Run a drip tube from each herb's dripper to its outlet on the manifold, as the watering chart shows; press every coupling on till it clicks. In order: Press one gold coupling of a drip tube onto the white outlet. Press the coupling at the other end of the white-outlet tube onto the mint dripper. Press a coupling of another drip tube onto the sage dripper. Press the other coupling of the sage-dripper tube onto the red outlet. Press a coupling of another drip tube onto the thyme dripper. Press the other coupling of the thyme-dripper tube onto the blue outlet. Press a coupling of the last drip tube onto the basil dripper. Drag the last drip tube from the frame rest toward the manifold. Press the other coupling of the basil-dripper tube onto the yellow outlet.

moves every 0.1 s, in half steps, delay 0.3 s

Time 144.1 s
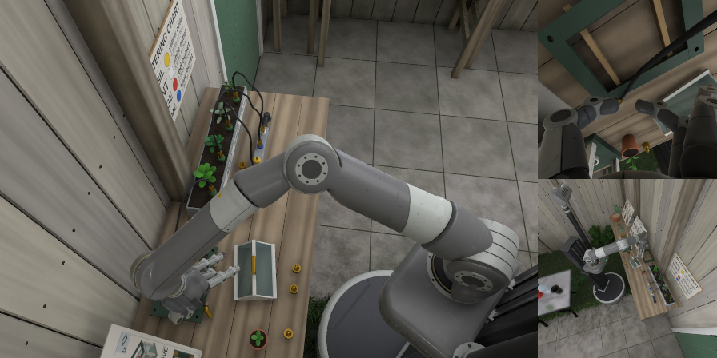C560 R444774316516599505567485573024t500475658i530619662m500522660r470623659e514665353

R499510502
hold
R500500500
Rt500504500m500495500r500502498
Rt500505500
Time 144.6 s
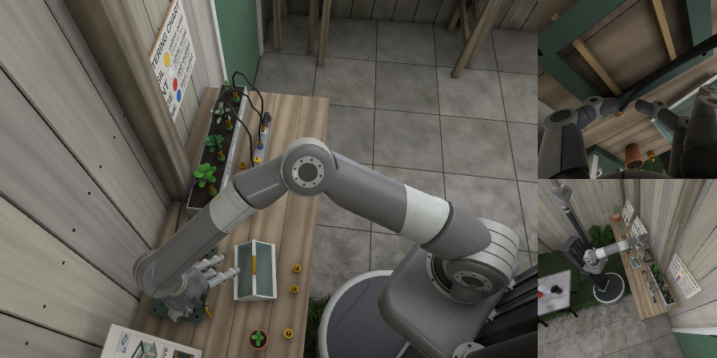C560 R444779318515599505567486572024t500475658i530619662m500522660r470623659e513668353

Rt500505500m500495500
Rt500504500m500494500
Rt500503500m500495500
Rt500503500m500494500
Rt500504500m500494500
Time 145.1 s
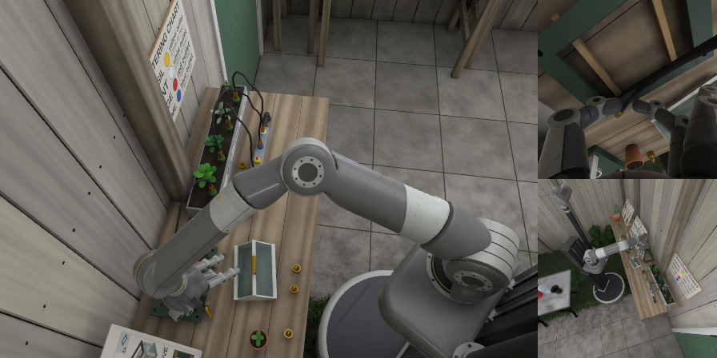C560 R444779318515599505567486572013t500480658i530619662m500516660r470622660e513668353

Rt500504500m500494500
Rt500505499m500494499
Rt500505499m500494499
Rt500504497i500505495m500493496r500502498
Rt500512492i500502498m500480487r500499500
